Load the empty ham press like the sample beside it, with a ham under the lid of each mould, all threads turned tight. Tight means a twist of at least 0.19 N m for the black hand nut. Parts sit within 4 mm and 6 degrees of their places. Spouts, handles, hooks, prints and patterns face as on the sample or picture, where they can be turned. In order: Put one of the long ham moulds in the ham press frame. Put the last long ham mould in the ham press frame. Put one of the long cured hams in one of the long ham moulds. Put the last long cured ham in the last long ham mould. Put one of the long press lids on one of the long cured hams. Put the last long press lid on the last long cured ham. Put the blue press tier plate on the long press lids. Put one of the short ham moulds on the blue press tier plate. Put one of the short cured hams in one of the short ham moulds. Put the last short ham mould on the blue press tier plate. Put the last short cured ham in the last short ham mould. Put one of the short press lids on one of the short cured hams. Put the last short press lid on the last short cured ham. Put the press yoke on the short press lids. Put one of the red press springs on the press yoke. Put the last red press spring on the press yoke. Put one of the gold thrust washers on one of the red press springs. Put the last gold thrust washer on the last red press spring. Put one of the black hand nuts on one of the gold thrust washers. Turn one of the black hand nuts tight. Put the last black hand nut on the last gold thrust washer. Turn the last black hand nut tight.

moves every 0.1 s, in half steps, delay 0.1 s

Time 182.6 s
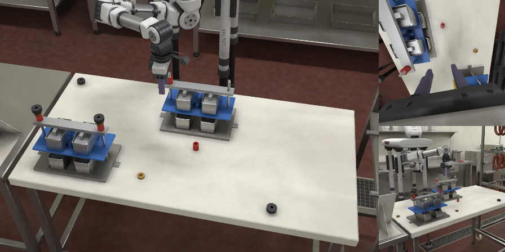C544 R476768582500600500485500401045e421730651

hold
hold
hold
hold
hold
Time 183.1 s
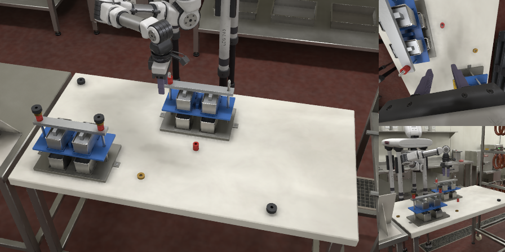C544 R475767582499600500485499401045e421730651

R508510496
R519526491
R535550486
R550568479
R557580475
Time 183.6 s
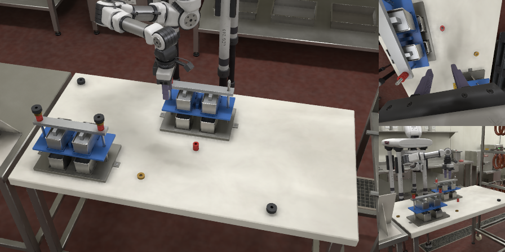C544 R479772580499600500484499401045e422732648

R561584473
R560586474
R559586473
R556590474
R554590477
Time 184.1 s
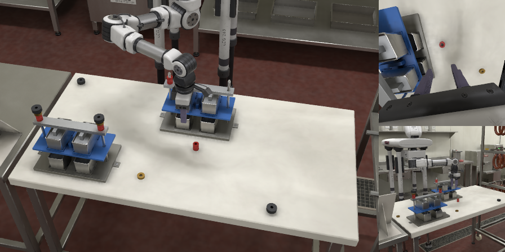C544 R496796573499600500484500401045e429740635

R543586481
R531576488
R515556493
R507536497
R500520500
